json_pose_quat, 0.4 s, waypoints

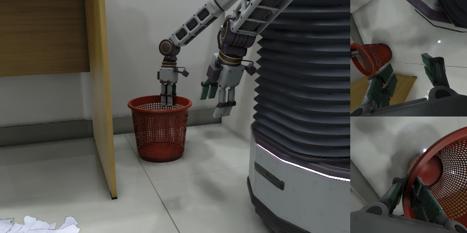R 332 -728 198, 7 10 -99, 64 76 12, 20. L 348 -203 319, 7 -43 -90, -15 89 -44, 72. Camera 760 713 578, -29 -91 -29, -95 31 -1
{"right": {"position": [0.332, -0.728, 0.198], "rotation": [0.018, 0.343, 0.937, 0.059], "gripper": 0.020}, "left": {"position": [0.348, -0.203, 0.319], "rotation": [0.017, -0.080, 0.971, -0.224], "gripper": 0.072}}

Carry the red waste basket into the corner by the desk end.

{"right": {"position": [0.321, -0.758, 0.197], "rotation": [0.027, 0.433, 0.900, 0.053]}, "left": {"rotation": [0.020, -0.076, 0.973, -0.219]}}
